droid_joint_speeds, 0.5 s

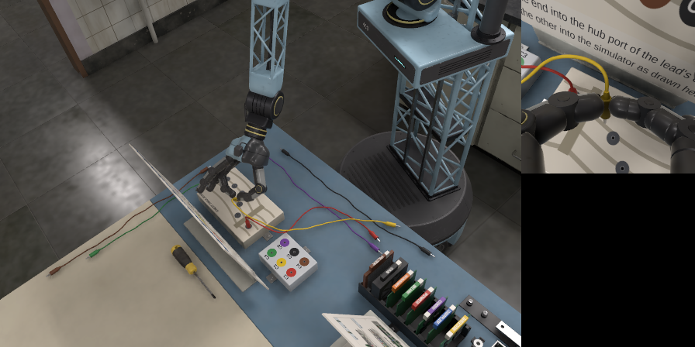R joints -11 46 6 119 -28 -34 89, 749 281 121, 59 47 -66, 68 -73 8, 4, tips 0 -16 158, 30 95 176, 0 11 160, -30 95 176. Torso joints 581. Base. Camera 817 1086 1157, -12 -63 -77, -93 34 -13

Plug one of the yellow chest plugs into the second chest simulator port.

[0.01, 0.16, 0.01, -0.03, 0.10, -0.31, -0.04, 1.00, 0.000, 0.000, 0.000, 0.000, 0.000, 0.000, 0.000, 0.004, 0.003, 0.000, 0.000, 0.000, 0.000, 0.000, 0.000, 0.000]
